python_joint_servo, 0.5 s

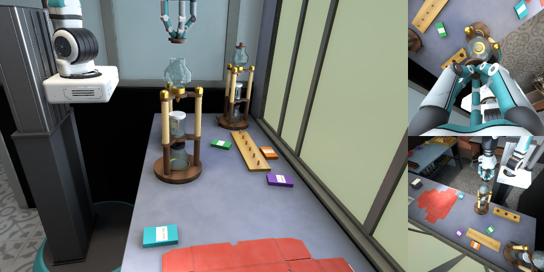R joints 29 -8 109 1 79 158, 408 -188 501, 0 1 -100, -99 13 0, 12, tips 0 -14 147, 13 -4 147, 8 11 147, -8 11 147, -13 -5 146. Torso joints 732. Base. Camera 326 -981 531, 20 88 -43, 98 -20 4
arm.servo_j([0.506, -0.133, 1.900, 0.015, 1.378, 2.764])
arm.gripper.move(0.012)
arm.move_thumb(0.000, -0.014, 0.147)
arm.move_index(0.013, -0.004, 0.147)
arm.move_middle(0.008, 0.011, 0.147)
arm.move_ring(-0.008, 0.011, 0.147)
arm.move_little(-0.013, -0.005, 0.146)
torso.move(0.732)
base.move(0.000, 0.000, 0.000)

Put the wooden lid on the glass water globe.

arm.servo_j([0.529, -0.102, 1.963, 0.005, 1.281, 2.779])
arm.gripper.move(0.000)
arm.move_thumb(0.000, -0.002, 0.140)
arm.move_index(-0.002, 0.002, 0.138)
arm.move_middle(-0.001, -0.003, 0.137)
arm.move_ring(0.001, -0.001, 0.137)
arm.move_little(0.000, -0.001, 0.137)
